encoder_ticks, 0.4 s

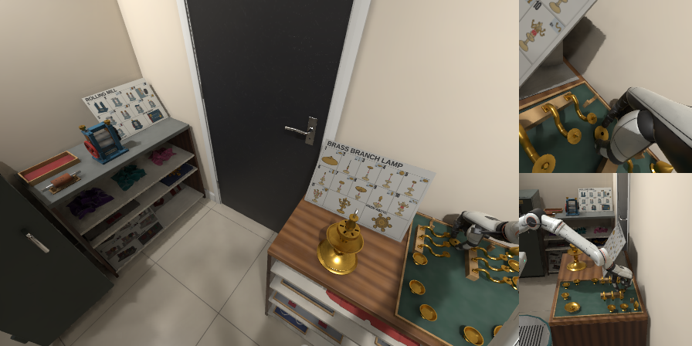R joints 22 59 63 33 39 -79, 830 -196 811, 2 1 -100, 96 28 2, 15, tips 21 40 176, 22 90 177, 9 63 93, -14 59 83, -31 58 76. Torso joints 517. Base. Camera 13 200 1591, 63 40 -67, 53 -85 0
2295,2718,2769,2424,2494,1147,15,21,40,176,22,90,177,9,63,93,-14,59,83,-31,58,76,517,0,0,2048

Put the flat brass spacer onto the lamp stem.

2293,2722,2761,2421,2495,1151,17,21,38,176,22,93,177,9,62,93,-14,59,83,-31,58,75,517,0,0,2048
